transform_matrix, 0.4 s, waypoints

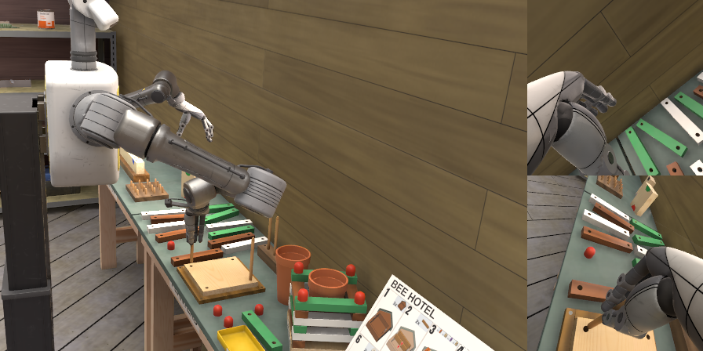R 366 71 125, -1 -1 -100, 26 97 -1, 0, tips 17 43 134, 25 56 135, 6 61 135, -11 53 132. L 466 489 335, 0 0 -100, -100 0 0, 104, tips 9 10 133, 25 -112 135, 7 -113 135, -11 -113 131. Camera -37 -1546 926, 34 88 -33, 94 -34 7
right matrix: -0.966 0.259 -0.011 0.366 0.259 0.966 -0.010 0.071 0.008 -0.013 -1.000 0.125; gripper: 0.000; thumb: 0.017 0.043 0.134; index: 0.025 0.056 0.135; middle: 0.006 0.061 0.135; ring: -0.011 0.053 0.132
left matrix: 0.000 -1.000 -0.002 0.466 -1.000 0.000 -0.002 0.489 0.002 0.002 -1.000 0.335; gripper: 0.104; thumb: 0.009 0.010 0.133; index: 0.025 -0.112 0.135; middle: 0.007 -0.113 0.135; ring: -0.011 -0.113 0.131

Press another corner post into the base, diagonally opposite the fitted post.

right matrix: -0.966 0.259 -0.015 0.366 0.259 0.966 -0.011 0.071 0.012 -0.014 -1.000 0.114; thumb: 0.013 0.051 0.131; index: 0.024 0.053 0.135; middle: 0.006 0.056 0.133; ring: -0.011 0.052 0.132
left matrix: 0.000 -1.000 -0.003 0.466 -1.000 0.000 -0.002 0.489 0.002 0.003 -1.000 0.335
